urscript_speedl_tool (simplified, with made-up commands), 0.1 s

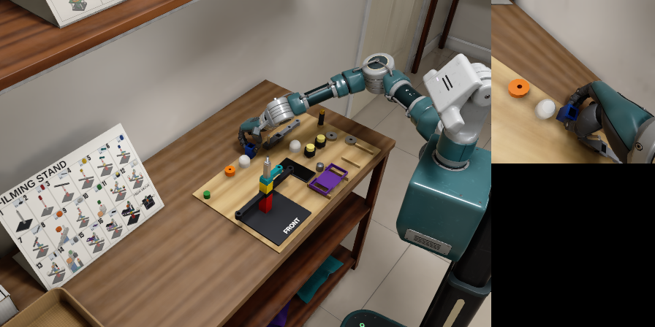R 25 1129 1282, 0 100 1, -78 0 62, 26, tips 15 25 124, 24 66 126, 6 67 125, -10 40 65, -21 39 59. Base. Camera 1179, 0 69 73, 100 -1 0

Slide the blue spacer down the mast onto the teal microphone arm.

speedl(in_tool([0.001, 0.005, 0.005, 0.00, 0.00, 0.00]), a=5)
rq_move(231)
set_thumb([-0.001, 0.028, -0.015])
set_index([-0.004, -0.014, -0.004])
set_middle([0.000, -0.014, -0.003])
set_ring([0.000, 0.000, 0.000])
set_little([0.010, 0.002, -0.004])
set_base([0.000, 0.000, 0.00])
